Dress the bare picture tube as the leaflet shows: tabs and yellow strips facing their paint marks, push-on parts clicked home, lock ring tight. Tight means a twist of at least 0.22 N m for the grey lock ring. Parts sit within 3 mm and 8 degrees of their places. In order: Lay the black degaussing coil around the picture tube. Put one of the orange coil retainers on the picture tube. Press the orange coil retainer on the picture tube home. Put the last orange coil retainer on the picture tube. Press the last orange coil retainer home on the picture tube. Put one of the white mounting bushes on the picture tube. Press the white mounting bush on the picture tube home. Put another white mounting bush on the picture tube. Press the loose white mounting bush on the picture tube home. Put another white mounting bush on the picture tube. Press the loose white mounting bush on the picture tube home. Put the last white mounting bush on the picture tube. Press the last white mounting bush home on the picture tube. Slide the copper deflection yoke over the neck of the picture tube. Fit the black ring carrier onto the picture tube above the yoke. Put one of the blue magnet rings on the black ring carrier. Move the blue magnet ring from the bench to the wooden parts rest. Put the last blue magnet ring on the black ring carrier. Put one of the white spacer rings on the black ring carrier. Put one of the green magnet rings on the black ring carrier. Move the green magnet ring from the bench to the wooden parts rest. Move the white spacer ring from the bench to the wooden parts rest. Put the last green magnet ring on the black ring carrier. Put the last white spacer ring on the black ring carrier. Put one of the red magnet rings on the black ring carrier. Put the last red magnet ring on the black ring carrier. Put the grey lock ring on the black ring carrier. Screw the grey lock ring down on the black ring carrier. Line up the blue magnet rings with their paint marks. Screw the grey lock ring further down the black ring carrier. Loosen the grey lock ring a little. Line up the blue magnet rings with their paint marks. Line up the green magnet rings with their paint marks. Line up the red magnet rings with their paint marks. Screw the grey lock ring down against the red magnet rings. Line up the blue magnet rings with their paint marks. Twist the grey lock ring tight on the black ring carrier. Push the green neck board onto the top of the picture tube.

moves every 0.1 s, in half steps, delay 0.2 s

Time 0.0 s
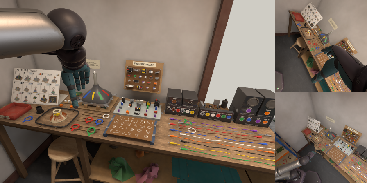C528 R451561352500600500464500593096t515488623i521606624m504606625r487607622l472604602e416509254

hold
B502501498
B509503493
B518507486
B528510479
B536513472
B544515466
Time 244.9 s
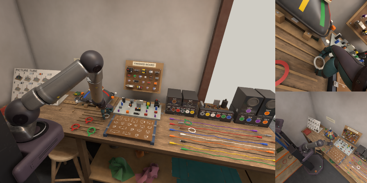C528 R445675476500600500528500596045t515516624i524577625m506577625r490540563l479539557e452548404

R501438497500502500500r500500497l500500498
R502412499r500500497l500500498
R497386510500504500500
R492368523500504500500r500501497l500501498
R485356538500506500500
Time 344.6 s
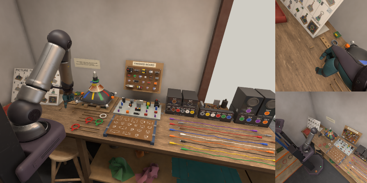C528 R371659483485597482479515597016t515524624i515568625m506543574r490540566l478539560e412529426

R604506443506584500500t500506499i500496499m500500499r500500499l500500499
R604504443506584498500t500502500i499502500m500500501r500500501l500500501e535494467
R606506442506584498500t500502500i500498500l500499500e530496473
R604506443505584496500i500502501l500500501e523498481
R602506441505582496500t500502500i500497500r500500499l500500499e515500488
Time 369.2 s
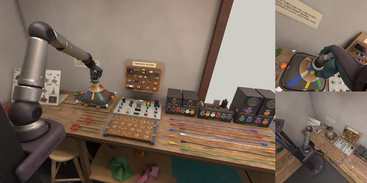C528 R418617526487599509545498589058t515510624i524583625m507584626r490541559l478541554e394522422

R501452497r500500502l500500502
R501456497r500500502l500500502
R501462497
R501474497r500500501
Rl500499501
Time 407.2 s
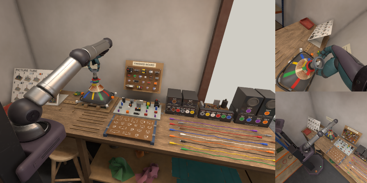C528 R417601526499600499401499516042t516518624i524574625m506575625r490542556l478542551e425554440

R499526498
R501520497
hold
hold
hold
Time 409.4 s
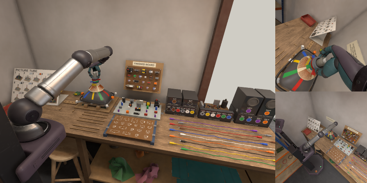C528 R417614526499600500401499516042t516518624i524574625m507575625r490542556l478542551e428555439

R501500497500634500500
R501502497500642500500
R501502497500646500500
R501502497502640499500
R503504497502630499500t500524494
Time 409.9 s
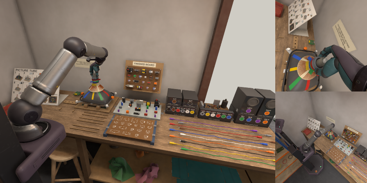C528 R417614527500600499443501582042t516517624i523574625m506574625r490543556l478542551e421531423

R503504497502622499500
R503504497500616500500
R503502497499612498500
R503502497499616498500
R501502497499626498500
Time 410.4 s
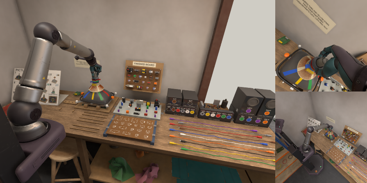C528 R417614527499600500526500597042t516518624i523574625m506575625r490543556l478542551e390523424

R501500497499638496500
R501500497499644496500
R501500497499648496500
R500500496499648496500
R499500496497628497500t500514498i499494499m500495499
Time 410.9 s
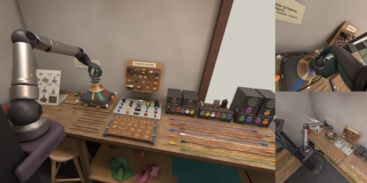C528 R418614527499600501591501540042t515517624i523573625m506574625r490543556l478542551e361538435

R498500494497586499500t501502500i500501500m500500499
Rt502499500i500503500m500502500
Rt502497500i500505500m500504500
Rt501496500i500507500m500506500r500499502l500499501
Rl500498504
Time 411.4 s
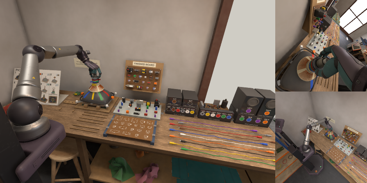C528 R418614526500600501597500475046t515514624i523575625m506575625r490543556l478542551e362553446

Rt500499500r500498506l501497504
Rt500501500r500499504l501499505
R502500499500480500500
R502498499500438500500r500500502l500500503
R501498497500396500500r500500502
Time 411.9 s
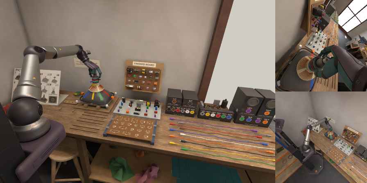C528 R418614526500600500597500474054t515512624i523581625m506581625r490541562l479539556e362553446

R499496496500368500500r500500502l500500502
R499500496500356500500r500500502
R499502496500350500500r500500502
R499500496502356499500
R499496498504366499500r500499501
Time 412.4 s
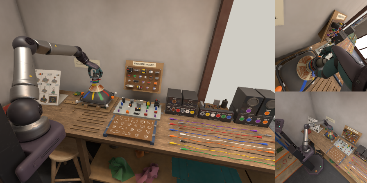C528 R418615527499600499589502545053t515512624i523581625m506581625r490541564l478539559e365533432

R499492498506378498500
R499490498506384500500
R500490500504386500500
R500488500504382500500i500499500
R500488500503372503500
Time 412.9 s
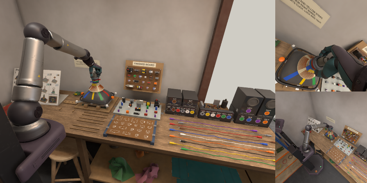C528 R417616526500600498522502598054t515512624i523582625m506581625r490540566l478539559e398523423

R502488499503362503500e653574518
R504490500504356505500e625598542
R504490499504354505500
R504494499502356506500
R505496496501364504500t500505500i500495500m500496501
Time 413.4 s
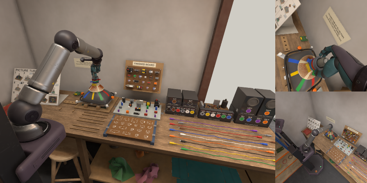C528 R417615527502600499438502578053t515512624i523581625m506581625r490540566l478539559e425537426

R504498494500400504500t500501500
R503500492499442503500i500495500m500495500
Rt500498500i500495500m500495500
R502498495t500505500i500498500m500498500
Rt501514499i500494499m500495499r500501498l501500498
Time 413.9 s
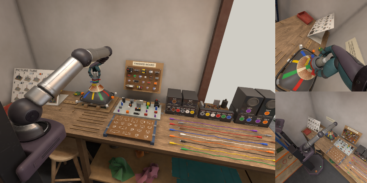C528 R417614527500600500402500518048t515514624i523576626m506576625r490540566l478539559e428555439

Rt501522496i499490498m500491497r500500497
Rt501522495i499489497m500490496l501500497
Rt501523495i499486497m500487496r500500497
R499498498500504500500r500500497l500500498
R499498498500534500500r500500497l500500498
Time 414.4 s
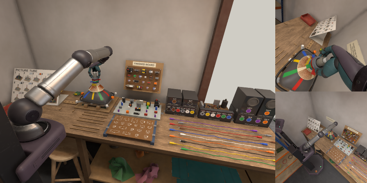C528 R418614527500600500401500516042t516518624i524575625m506576625r490540563l479539557e427556440

R499498498500572500500r500500497l500501498
R501498497502608499500
R501498497502630499500r500501497l500501498
R501500497502642499500
R501500497502646499500
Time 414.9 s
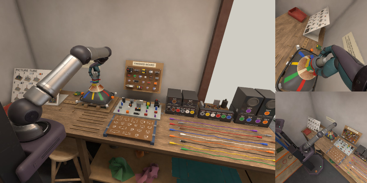C528 R417614527500600499415501552042t515517624i525574625m506575625r490540559l479540554e428541429

R501500497502642499500i498488498r499501499l500501498
R503500497502632499500
R503500497502622499500t504524495r499501499
R503502497502614499500
R501500497502610499500
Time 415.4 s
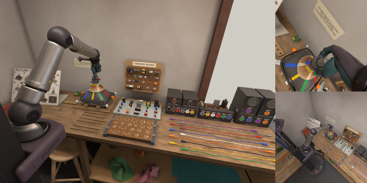C528 R417614527500600499493501600042t514517624i524574625m506575625r490541557l478542551e404524422

R501500497501614497500r500502499
R501500497499624498500
R501498497499636496500
R499498498499644496500
R499498498498648494500
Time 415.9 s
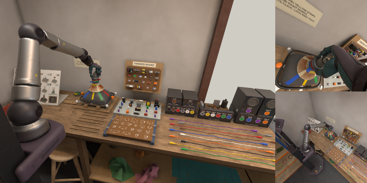C528 R418614526498600500567502575042t516517624i524574625m506575625r490543556l478542551e371529429

R499498498499648496500
R499498498499632496500t501515498i499493499m500493499
R499498496499590496500t501503500i500499500m500499500
Rt502499500i500503500m500502500
Rt502497500i500505500m500505500
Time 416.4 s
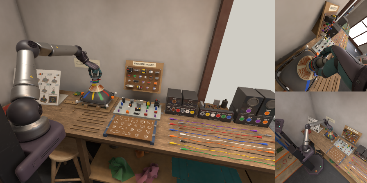C528 R418614527499600501599501488042t514516625i524573625m506574625r490543556l478542551e362550445

Rt502496500i500507500m500506500r500499501l500499501
R499500498r500499502
Rt500499500r500498506l500499504
Rt499501500r500499504l501499504
R501500497500484500500r500498507l501499506
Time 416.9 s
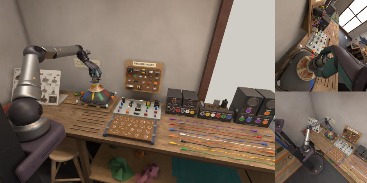C528 R418614526500600500597500475054t516511625i524581626m506580626r490542557l478541551e362553446

R502498499500442500500r500499505
R501498497500400500500r500499504l500499504
R499498496500370500500r500500502l500500502
R499500496500356500500
R499500496500352500500
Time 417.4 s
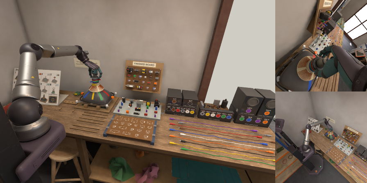C528 R418614527499600500600501507053t515512625i524581626m506581626r490540565l478539559e360542438

R499500498502356499500
R499496498504366499500
R499494498506376498500
R499492498506384500500
R499490498504386500500
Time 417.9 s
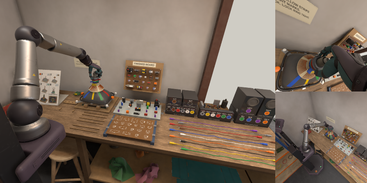C528 R418616526499600498552502586053t515512625i524581626m506581626r490540566l478539559e384524426

R500488500503384501500
R500486500503374503500
R501488502503364503500e652574516
R503490501504356505500m501500500e628598538
R504492499504354505500
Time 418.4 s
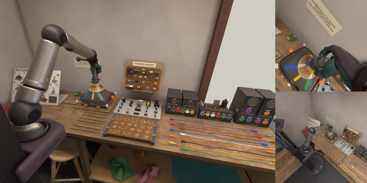C528 R417616526502600497474503596054t515512625i524581626m506581626r490540566l478539559e417528422

R504494499502356506500
R505496496501362504500t500503500i499496500m500496500
R504498494501396504500t500500499i499495500m500495500
R503500492499438503500i500495500m500495500
Rt500499500i500495500m500494500
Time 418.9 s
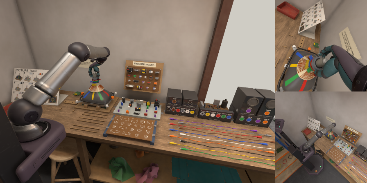C528 R417614527501600500406501534051t515513625i524579626m507579626r490540566l478539559e428551437

R502498495t500503500i500498499m500499499
Rt501511499i500496499m500496498r500500499l501500499
Rt501519498i499492499m499493498r500500497l501500497
Rt501522496i499489498m499489497
Ri499489498r500500497
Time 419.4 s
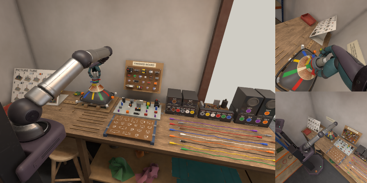C528 R417615527500600500401500516044t515516624i524576625m507576625r490540565l479539559e428556440

R499498498500502500500t501522495i499486497m500486496r500500497l501500498
R499498498500532500500l501500498
R499498498502570499500r500500497l500500498
R501498497502606499500i498488498r500500497l500500498
R501498497502628499500
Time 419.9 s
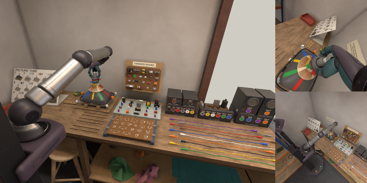C528 R417615527500600499403500523042t515517624i524574625m507575625r490540561l479540555e429551436

R501498497501640502500r500501498l500501498
R501500497500646500500
R501500497502642499500
R503500497502632499500t503523495r500501499l500501499
R503500497502622499500
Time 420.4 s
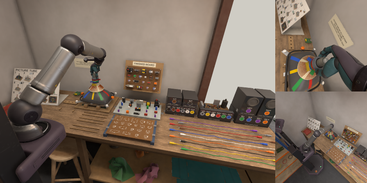C528 R417615527500600498456501590042t514517624i524574625m506575625r490541558l479540552e417529422

R503500497502616499500
R503500497502612499500t504523495r499501499l500501499
R501500497501614497500
R501500497499624498500
R501498497499634496500e324586560
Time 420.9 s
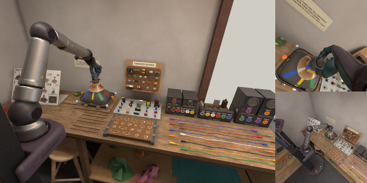C528 R418615527498600500537501593042t515517624i524574625m506575625r490542557l478542551e385523425

R501498497499642496500
R499498498498646494500
R499498498499648496500
R497498499499634496500t500516497i499493498m500492498r500501500
R497498497499594496500t501504500i500499500m500499500r500501500
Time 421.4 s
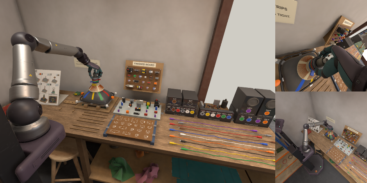C528 R418615526498600501596502526042t516516624i524573625m506574625r490542556l478542551e360542438

R499498496t502499500i500502500m500502500r500499500
R499498496497520499500t503497500i500505500m500504500r500499500
Rt502496500i500506500m500506500
Rt501497500m500504500
Rt500499500i500503500r500500501l500499501
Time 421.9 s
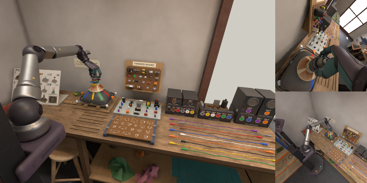C528 R418614526500600501597500475048t516513624i524576625m506577625r490542556l478542551e362553446

Rt500501500m500501500r500498503l501497503
R501500497500486500500r500499506l500499504
R501498497500446500500t499501500l501498504
R501498497500404500500r500500503l501499505
R501496497500372500500r500500502
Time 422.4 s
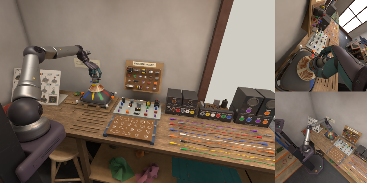C528 R418615527500600500598500478053t516512624i524580625m506580625r490540561l478540554e361551445

R500498496500358500500r500500502l500500503
R500500496502352499500r500500502
R499500496502354499500r500500502
R499498498504366499500r500500502
R497494499506376498500
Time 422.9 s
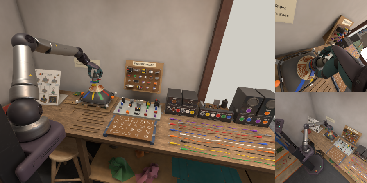C528 R418615526498600498580502560053t515512624i524580625m506581625r490540564l478539559e370530430

R500490500506384498500
R500490500504386500500
R500488500504384500500
R502488499503376503500
R502488499503366503500
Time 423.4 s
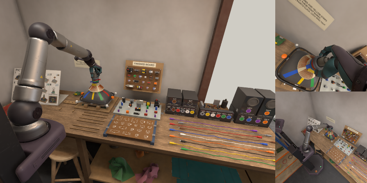C528 R417616526501600498509502600053t515512624i524581625m506581625r490540566l478539559e403524422

R504490500504358505500
R504490500504354505500
R506492498504354505500
R507496495501360504500t500503500i500498500m500498500
R506498493501392504500t500501500i500495500m500495500
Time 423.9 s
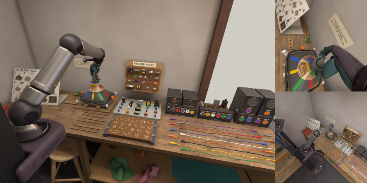C528 R417615527501600499426502567053t515512624i524581625m506581625r490540566l478539559e428541429

R504502494499434503500i500495500
R503500492i500495500m500495500
Rt500501500i499500500m501500500
Rt500508500i500498500m500498500r500500499
Rt501516498i499494499m500494498r500500497l501500498
